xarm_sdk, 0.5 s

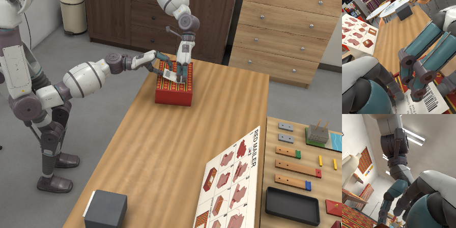R 658 -17 125, 84 -3 -54, 54 -2 84, 30, tips 21 29 153, 30 80 155, 6 80 154. L 728 -30 104, 1 0 -100, 1 100 0, 31, tips 21 -33 154, 30 -84 155, 6 -83 155. Base. Camera 629 -1381 1050, 4 75 -66, 100 2 8
right.set_servo_cartesian([657.9, -16.5, 125.3, 122.7, -0.2, 87.9])
right.set_gripper_position(216)
right.move_thumb(21.4, 29.5, 153.2)
right.move_index(30.0, 80.0, 154.5)
right.move_middle(5.8, 80.4, 154.2)
left.set_servo_cartesian([728.5, -29.5, 103.5, 180.0, 0.5, 179.7])
left.set_gripper_position(219)
left.move_thumb(21.2, -32.6, 153.9)
left.move_index(30.2, -84.5, 155.3)
left.move_middle(5.5, -83.0, 155.1)
base.move(0.0, 0.0, 0.0)

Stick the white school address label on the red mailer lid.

right.set_servo_cartesian([657.1, -16.6, 125.6, 122.9, -0.2, 87.9])
right.set_gripper_position(184)
right.move_thumb(20.3, 34.5, 152.4)
right.move_index(30.0, 79.3, 154.6)
right.move_middle(5.8, 80.5, 154.2)
left.set_servo_cartesian([727.5, -26.7, 90.2, 180.0, 0.2, 179.5])
left.set_gripper_position(307)
left.move_thumb(19.4, -23.1, 154.8)
left.move_index(30.2, -86.5, 155.3)
left.move_middle(5.6, -85.7, 155.9)
base.move(0.0, 0.1, 0.0)
